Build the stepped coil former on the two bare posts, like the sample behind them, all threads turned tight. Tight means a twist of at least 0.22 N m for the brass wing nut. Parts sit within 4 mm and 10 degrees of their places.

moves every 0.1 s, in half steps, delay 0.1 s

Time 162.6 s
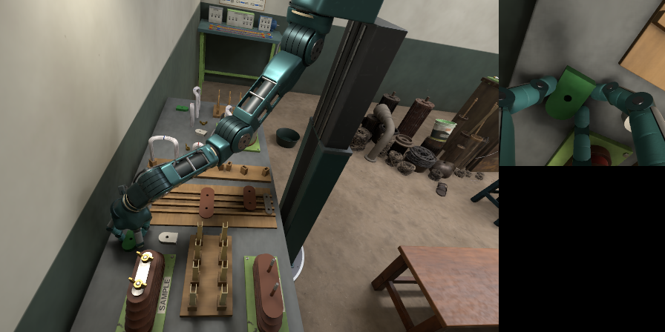C540 R444670359499600500600501507035t500460653i517510653m484509653e505601408

R510478498500502500500
R521450494502502499500
R542424486502502499500
R562410482
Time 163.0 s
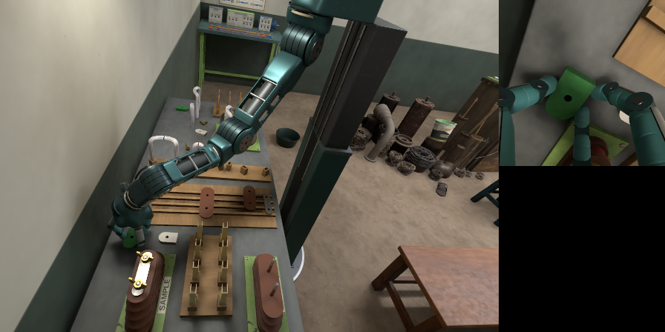C540 R447663358500600500600500505035t500460653i517510653m484509653e509604409

R577408478502502499500
R580412475
R585418471501502497500
R588422467
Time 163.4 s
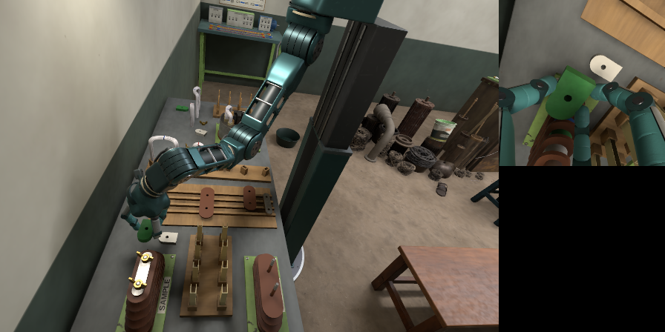C540 R463644353499600500600501504035t500460653i517510653m484509653e517606405

R591428464
R596436460500500500500
R601444456500498500500
R603450455
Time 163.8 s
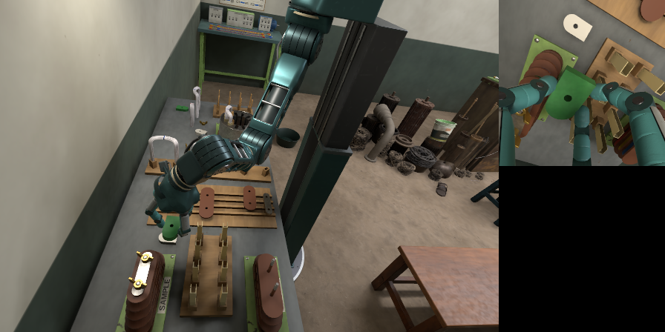C540 R483630345499600500600501504035t500460653i517510653m484509653e525603398

R605460454500498500500
R606470452499496498500
R608484453
R609494450500496500500
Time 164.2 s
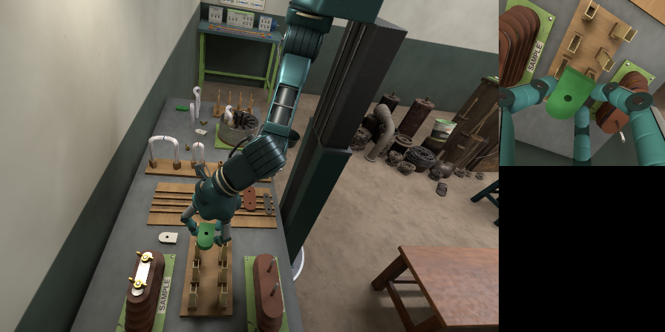C540 R506622335500600500600500506035t500460653i517510653m484509653e537599391

R610508452500496500500
R608522453
R603538457499498498500
R596548460499496498500
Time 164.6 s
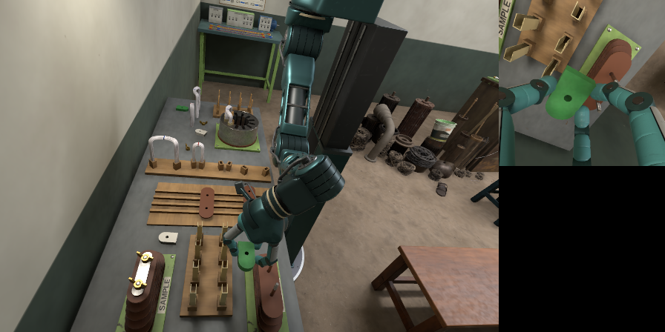C540 R529625325499600500600501508035t500460653i517510653m484509653e549594386

R576544470
R552532479499498498500
R524518490
hold
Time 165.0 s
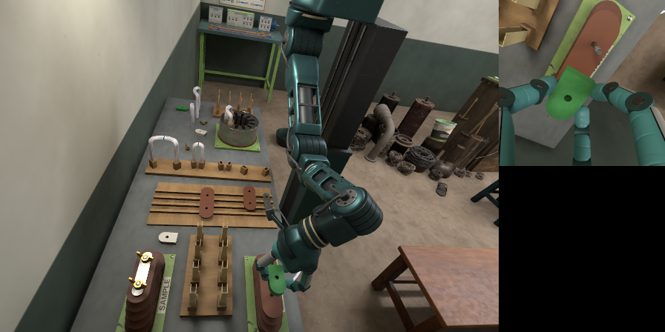C540 R544633319500600500599500510035t500460653i517510653m484509653e555592385

hold
hold
hold
hold
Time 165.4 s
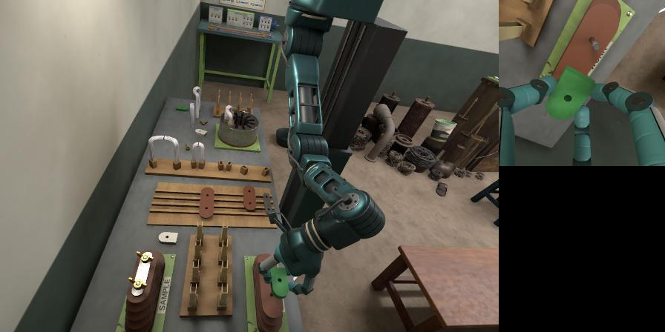C540 R544633319501600500599499510035t500460653i517510653m484509653e555592385

R500498500
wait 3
R500504500
R498508501
R498512501499500498500
R500512500
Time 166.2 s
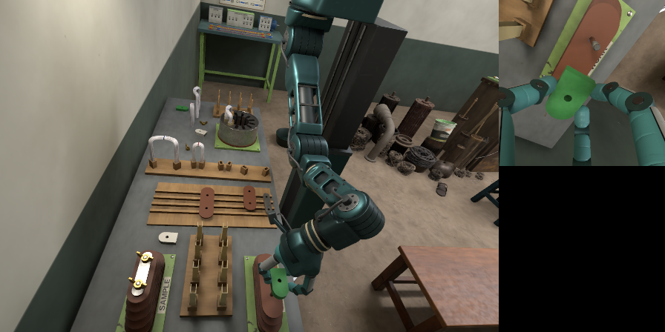C540 R544635319501600500599499510035t500460653i517510653m484509653e555592385

R501510502
R501508502
R500506500
hold
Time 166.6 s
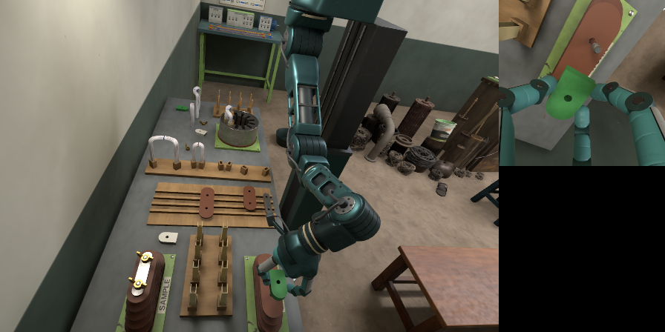C540 R544637319501600500599499510035t500460653i517510653m484509653e555593386

hold
hold
R500508500
R500518500
R500522500
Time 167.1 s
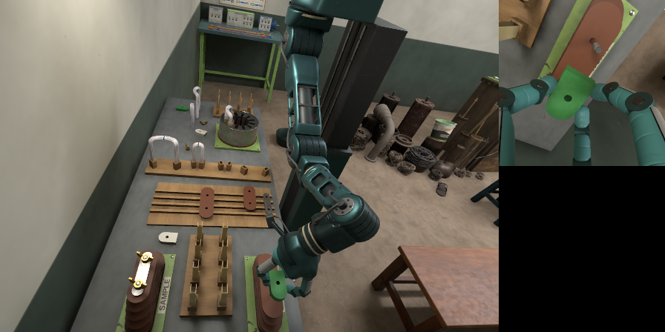C540 R544638319501600500599499510035t500460653i517510653m484509653e555593386

R500518500
R500514500
R500510500
hold
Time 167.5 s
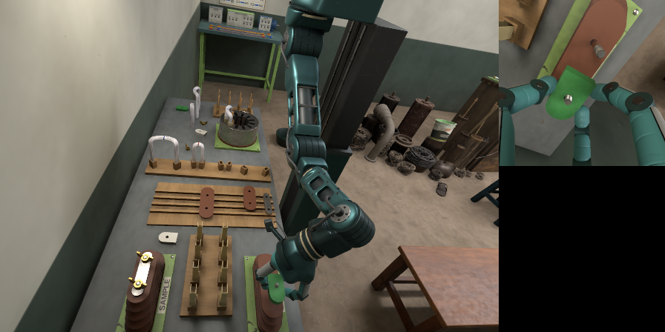C540 R544641319501600499599499510035t500460653i517510653m484509653e555594386

R500506500
hold
R500506500500500500500
Rt500506499m500500499
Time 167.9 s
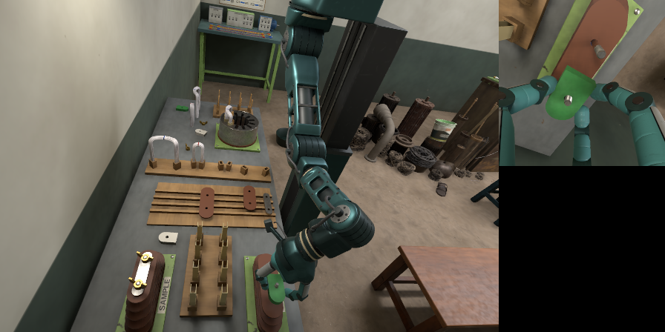C540 R544642319501600499599499510035t500460653i517510653m484509653e555594386

R500504500t500507499i496498498
R500502500
R500498500t500508499i496498499
R501498502t500509498m501499500
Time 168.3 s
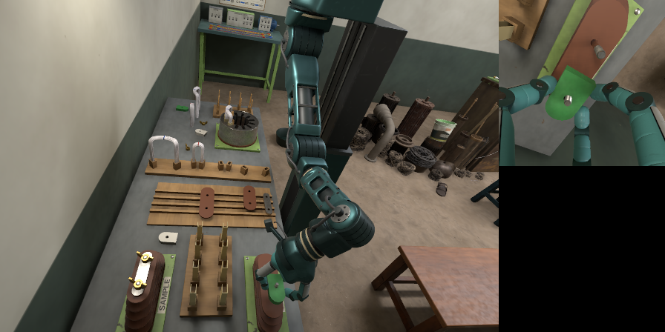C540 R544642319501600499599499510035t500460653i516509653m484509652e555594386

R501500504t500510498m502499500
R499502503
R496500500
R497500497
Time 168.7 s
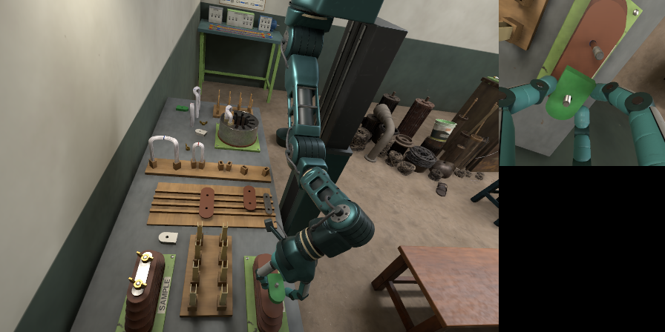C540 R544642320501600499599499510035t500460653i517510654m484509653e555595387

R500500496
R503500497
R504500499
R503500501
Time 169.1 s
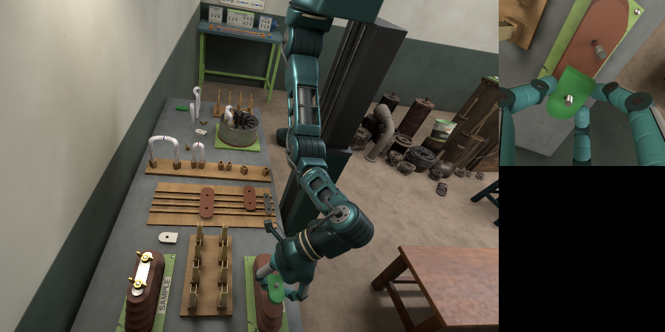C540 R544642319501600499599499510035t500460653i517510654m484509653e555594386

R501500504
R501502502
R497504499
hold
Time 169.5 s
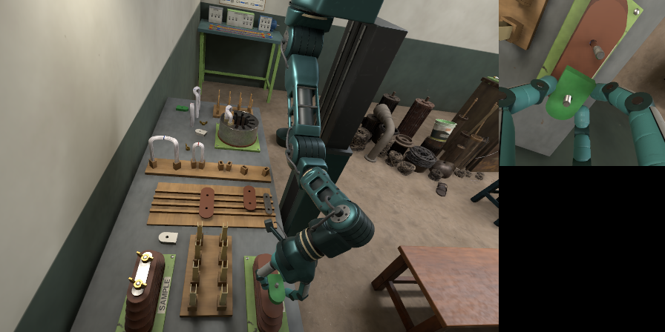C540 R544642319501600499599499510035t500460653i517510654m484509653e555594387

hold
hold
R500514500
R502530499501502502500
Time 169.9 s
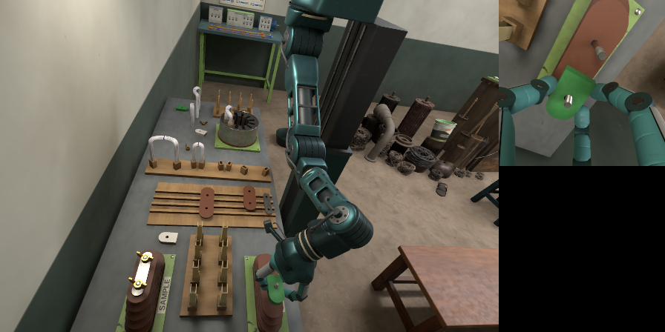C540 R544643319501600499599499510035t500460653i517510654m484509653e555594387

R502538499
R500534500
R500522500
hold
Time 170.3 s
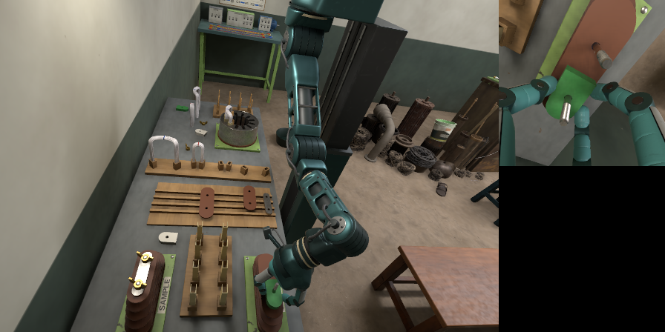C540 R544650319500600500600500509035t500460653i517510654m484509653e555594387

hold
hold
Rt500493500i503501500m497502500
Rt500492501
Rt500491501
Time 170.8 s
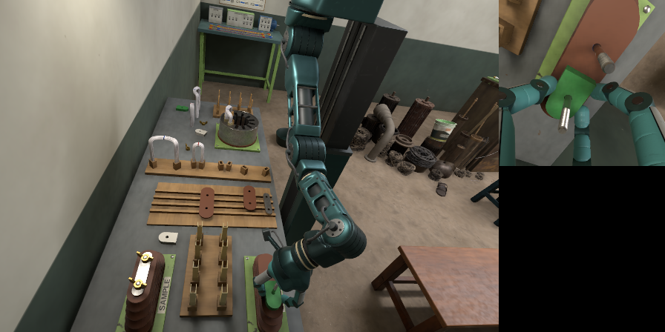C540 R544650319500600500600500509038t500457653i517510654m483510653e555594387

Rt500493500i503501500m497502500
Rt500497499m498501500
Rt500501499i503501500
Rt500502499
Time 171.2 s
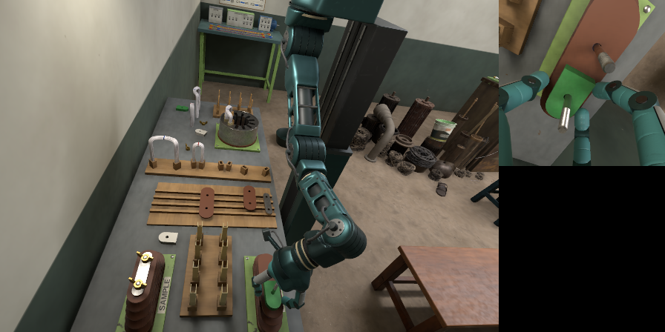C540 R544650319500600500600500509048t500450653i521512654m480512653e555594387

Ri503501500
hold
Ri503501500
Ri503501499
hold
R498496501t500503500i507504499m490506500
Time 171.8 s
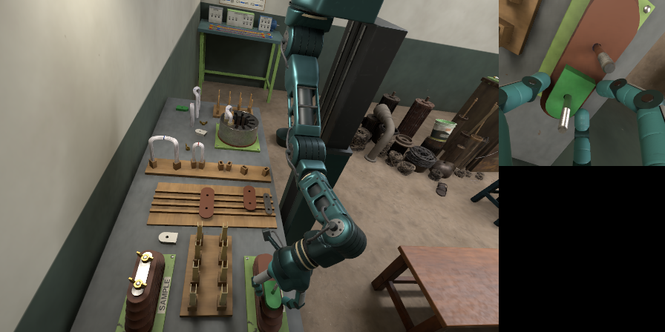C540 R544650319500600500600500509050t500451653i525514653m480512653e555595387

R498472501t500509500
R500444500t500512500
R500412500t500500499i499499499m499501499
R500394500t500500499i493496498m505497498
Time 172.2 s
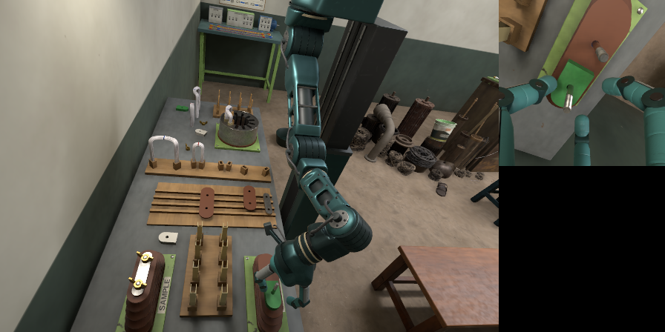C540 R544639319500600499600500509055t500460652i530517652m471517653e555593386

R500406500t500504500i501500500m499501500
R500436500503500501500t500506500i498499500m502499500
R500468500t500508499i495497498m505497498
Rt500502500i503502500m497502500
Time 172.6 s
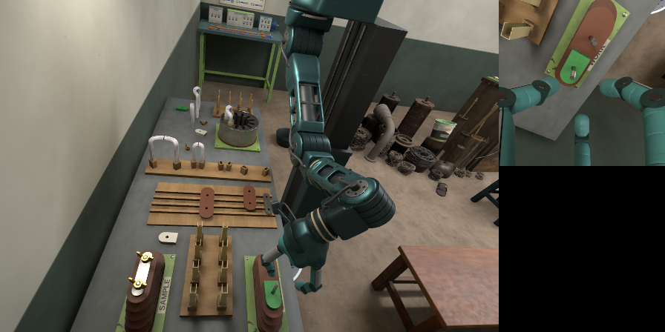C540 R544624319500600500600500509047t500464652i526515651m474515652e555589383

hold
Rt500499501
Ri502501501
B498500495
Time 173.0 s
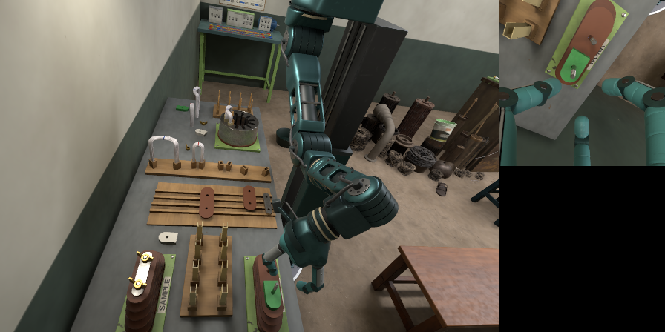C540 R544624319500600500600500509053t500465652i530518652m470518652e555588383

B494500486
B490500475
R501500502 B486500464
B482501454
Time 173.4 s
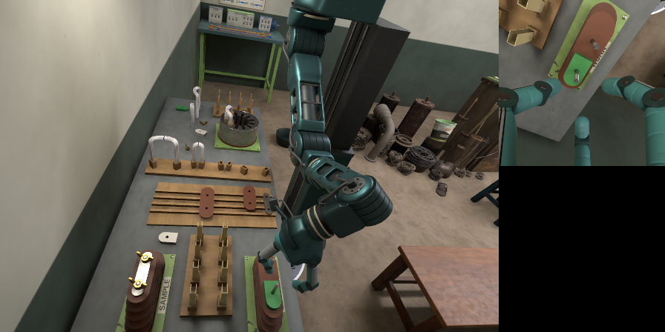C540 R540625321500600500600500504054t500465652i530517652m469518652e555589384

B478501444
B475502436
R500500500 B472502429
B470503422
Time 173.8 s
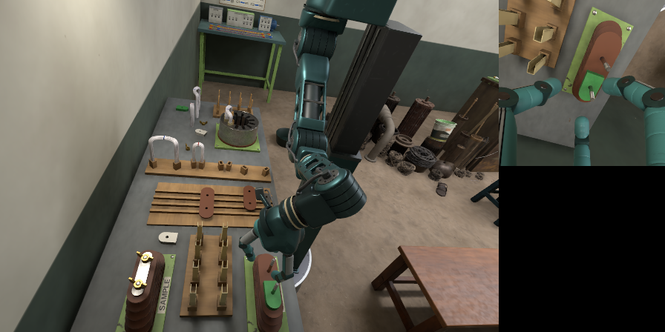C540 R528625327500600500599500487054t500465652i530517652m469518652e554589386

B468503418
B466503416
R500500500 B465504415
R500500500500502500500 B465504412
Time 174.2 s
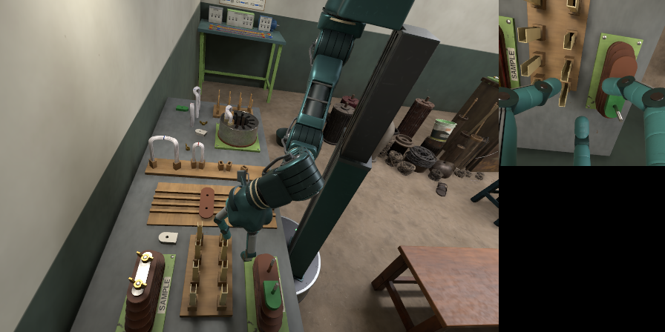C540 R513625339500600500593500464054t500465652i530517652m469518652e552589391

B465504414
B465504418
B466504421
B468504426
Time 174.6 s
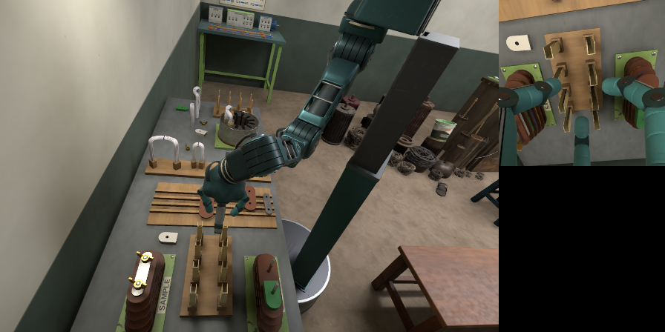C540 R501625355500600500581500441054t500465652i530517652m469518652e551589396

B471503433
B473503439
B476503446
R500500500 B479503454
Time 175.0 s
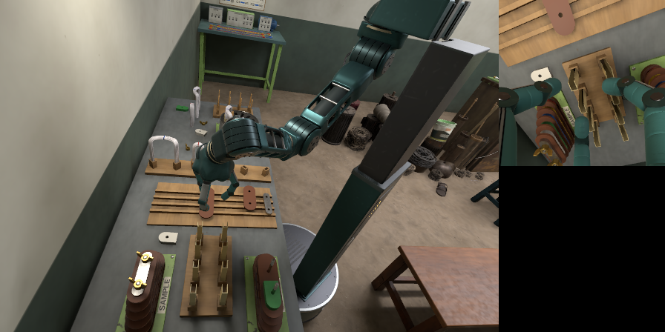C540 R494625369500600500568500427054t500465652i530517652m469518652e551589399

B483502463
R499500498 B487502471
R499500498500498500500 B491502479
B495502488
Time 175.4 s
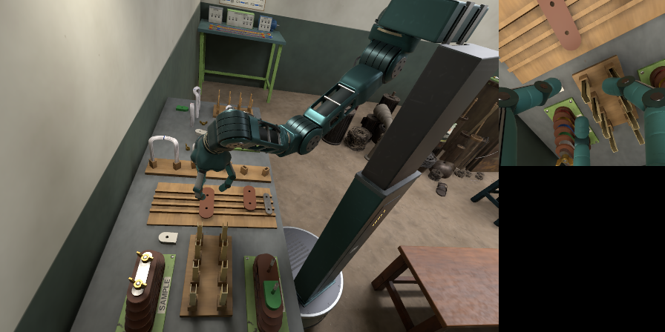C540 R493624375500600500561500421054t500465652i530517652m469518652e552588400

R500500500 B500502498
B507502508
B514502519
B522502528
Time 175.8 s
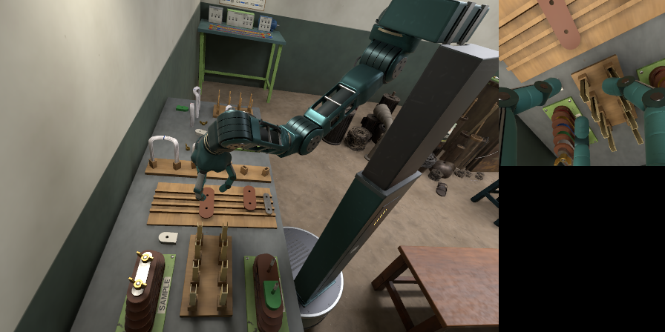C540 R494624372500600500565500424054t500465652i530517652m469518652e552588400

B529502537
R499500503 B535503545
B540503554
B545503561
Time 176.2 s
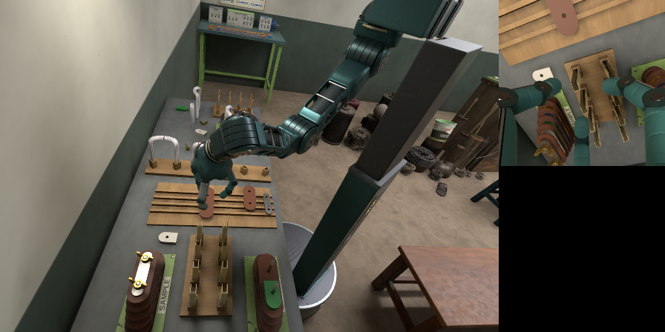C540 R495624364500600500576500435054t500465652i530517652m469518652e548589400

R499502498 B547503565
B549503570
B549503571
B548503571
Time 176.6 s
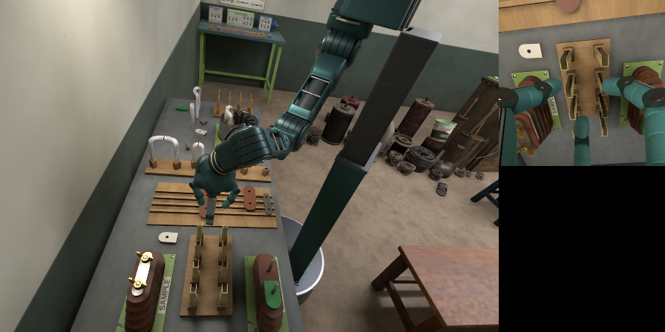C540 R499624354500600500588500453054t500465652i530517652m469518652e543588401

B545503567
B542502562
B538502556
R500500500 B532501547
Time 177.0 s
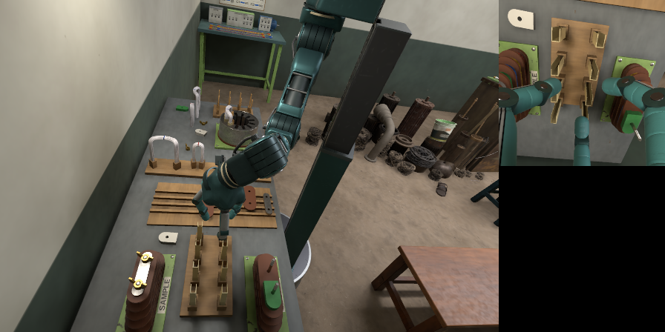C540 R504625345500600500596500472054t500465652i530517652m469518652e538588400

B526501537
B519501527
B511500516
R501498502
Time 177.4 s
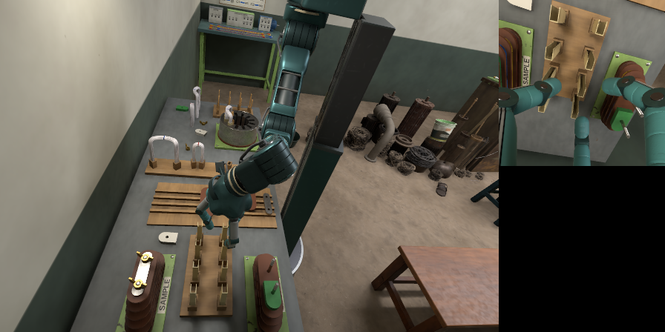C540 R506625342500600500598500481054t500465652i530517652m469518652e535588400

hold
hold
hold
hold
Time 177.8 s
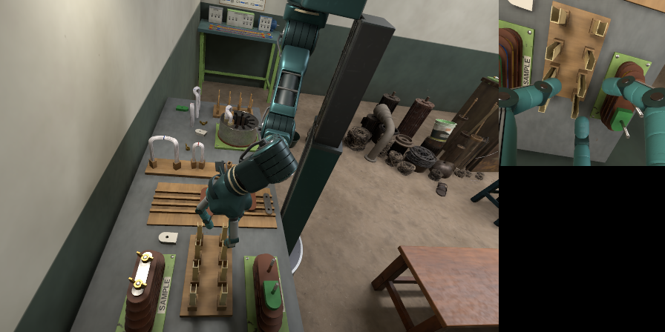C540 R507624342500600500598500481054t500465652i530517652m469518652e535589400

hold
hold
R500500500
hold
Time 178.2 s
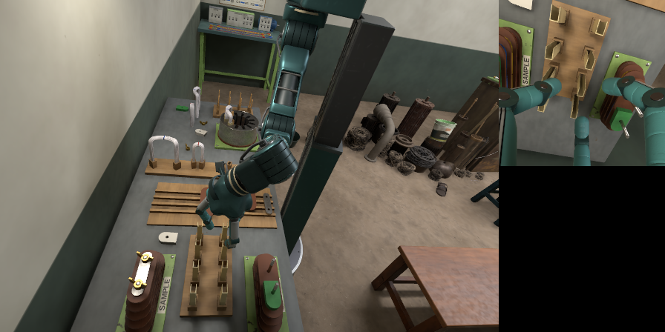C540 R507624342500600500598500481054t500465652i530517652m469518652e535589400

hold
R500502500
R500512500e500512500
R500528500e500530500
R501542502e500544500
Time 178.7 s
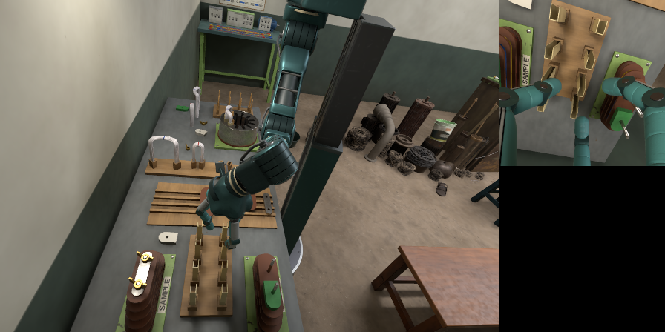C540 R507626342500600500598500481054t500465652i530517652m469518652e535591400

R500546500e500546500
R500544500e500544500
R500532500e500534500
hold
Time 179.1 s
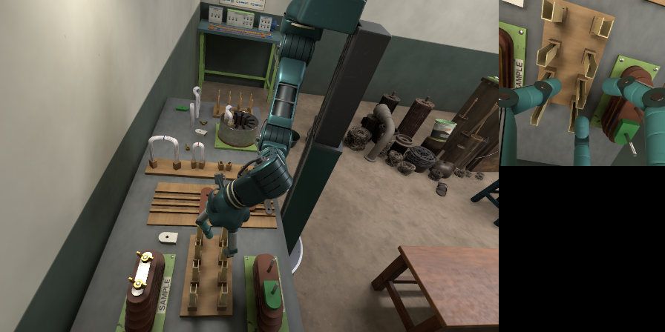C540 R507636342500600500598500481054t500465652i530517652m469518652e535601400

hold
hold
hold
hold
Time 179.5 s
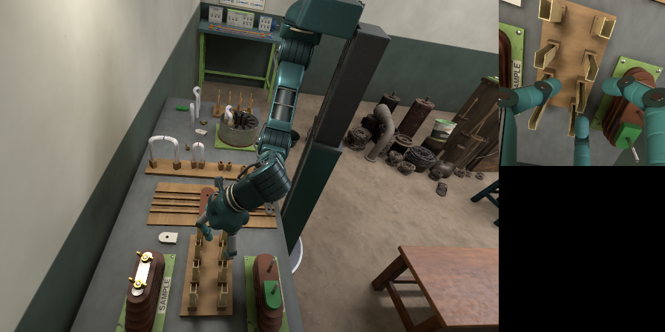C540 R507637342500600500598500481054t500465652i530517652m469518652e535601400

R493498514490508508500
R483492528477516518500
R475488546465526527500
R471484557458532534500
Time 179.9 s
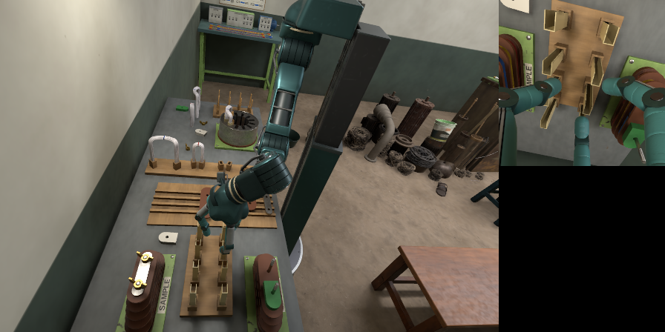C540 R503635346488598486595507470054t500465652i530517652m469518652e537611407

R468482566454536535500
R469478568454538535500
R470478570454538535500
R470478572453538534500
